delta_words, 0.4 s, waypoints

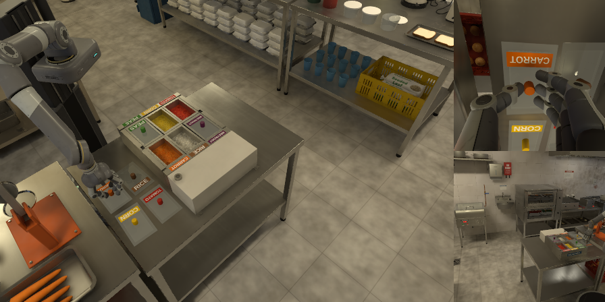R -568 1094 753, 7 100 7, 72 -10 68, 20, tips 0 -22 176, 30 20 178, 0 21 178, -30 21 178. Base. Camera 1929, -4 75 66, 100 5 0

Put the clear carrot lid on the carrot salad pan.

R right 1 up 14 away 1 close 17t500507497i500498499m500496498r500498499 B500500500
